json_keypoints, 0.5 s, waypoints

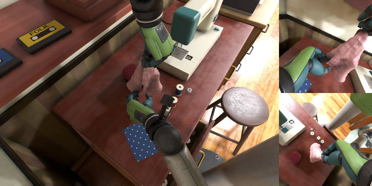R 486 -46 296, 47 -7 -88, -88 -2 -47, 0, tips 16 42 124, 22 52 126, 5 47 126, -13 47 121, -28 49 109. L 487 -6 134, 23 -83 -50, -96 -27 0, 22, tips 15 -28 125, 21 -65 125, 4 -66 125, -13 -66 122, -28 -68 109. Camera 335 288 648, 27 -48 -83, -89 -46 -2
{"right": {"points": [429.8, -37.6, 401.7, 494.6, -45.7, 300.5, 476.9, -46.2, 291.1], "thumb": [16.1, 41.7, 124.4], "index": [22.2, 51.8, 126.1], "middle": [4.8, 47.5, 125.7], "ring": [-12.6, 47.2, 121.2], "little": [-27.6, 48.9, 109.5]}, "left": {"points": [459.2, 93.9, 193.9, 466.4, -11.9, 133.9, 507.2, -0.5, 133.8], "thumb": [15.0, -28.2, 124.6], "index": [20.5, -65.4, 125.0], "middle": [4.1, -65.7, 125.1], "ring": [-12.8, -65.7, 121.9], "little": [-28.1, -67.8, 109.4]}}

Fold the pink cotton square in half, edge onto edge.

{"right": {"points": [429.7, -37.6, 401.6, 494.6, -45.7, 300.5, 476.9, -46.2, 291.2], "thumb": [20.9, 83.2, 98.4], "index": [17.7, 24.6, 112.5], "middle": [5.0, 35.0, 118.1], "ring": [-12.6, 47.0, 121.1], "little": [-27.5, 48.8, 109.5]}, "left": {"points": [463.0, 80.3, 194.0, 470.3, -25.5, 133.9, 511.0, -14.2, 133.8], "thumb": [15.2, -28.2, 124.6], "index": [20.5, -65.5, 125.0], "middle": [4.1, -66.0, 125.0], "ring": [-12.8, -65.6, 121.9], "little": [-28.0, -67.7, 109.4]}}
